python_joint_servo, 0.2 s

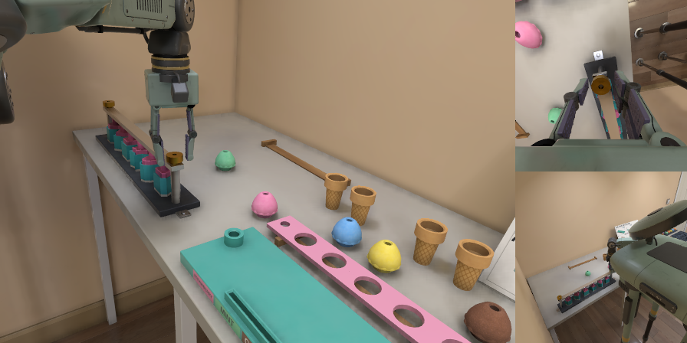R joints 94 110 -72 137 -63 87 149, 514 -100 122, 1 0 -100, -97 23 -1, 42. Torso joints 617. Base. Camera 265 -695 370, 55 73 -41, 81 -58 6
arm.servo_j([1.635, 1.928, -1.255, 2.386, -1.107, 1.513, 2.596])
arm.gripper.move(0.042)
torso.move(0.617)
base.move(0.000, 0.000, 0.000)

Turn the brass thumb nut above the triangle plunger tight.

arm.servo_j([1.636, 1.934, -1.239, 2.381, -1.091, 1.521, 2.595])
